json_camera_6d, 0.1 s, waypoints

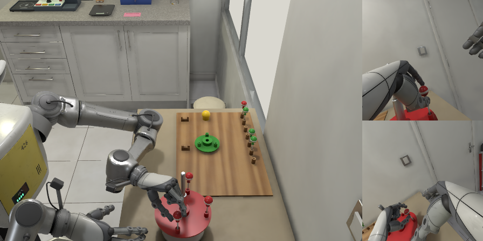R -142 256 848, 57 2 82, 73 44 -52, 104, tips 9 -10 133, 25 112 135, 7 113 135, -11 113 131. L -14 273 952, 49 87 2, -77 42 49, 19, tips 15 -27 134, 17 -76 135, 7 -49 69, -11 -46 61. Base. Camera 986, 0 -78 -62
{"right": {"position": [-0.142, 0.256, 0.848], "rotation": [0.370, -0.899, -0.236, 0.731, 0.438, -0.523], "gripper": 0.104, "thumb": [0.009, -0.010, 0.133], "index": [0.025, 0.112, 0.135], "middle": [0.007, 0.113, 0.135], "ring": [-0.011, 0.113, 0.131]}, "left": {"position": [-0.014, 0.273, 0.952], "rotation": [-0.418, 0.255, -0.872, -0.766, 0.418, 0.489], "gripper": 0.019, "thumb": [0.015, -0.027, 0.134], "index": [0.017, -0.076, 0.135], "middle": [0.007, -0.049, 0.069], "ring": [-0.011, -0.046, 0.061]}, "base": [0.000, 0.000, 0.000]}

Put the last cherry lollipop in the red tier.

{"right": {"position": [-0.142, 0.256, 0.848], "rotation": [0.369, -0.899, -0.235, 0.731, 0.437, -0.524], "gripper": 0.104, "thumb": [0.009, -0.010, 0.133], "index": [0.025, 0.112, 0.135], "middle": [0.007, 0.113, 0.135], "ring": [-0.011, 0.113, 0.131]}, "left": {"position": [-0.020, 0.258, 0.949], "rotation": [-0.421, 0.257, -0.870, -0.760, 0.424, 0.493], "gripper": 0.021, "thumb": [0.014, -0.025, 0.134], "index": [0.017, -0.076, 0.135], "middle": [0.007, -0.048, 0.078], "ring": [-0.011, -0.044, 0.070]}, "base": [0.000, 0.000, 0.000]}
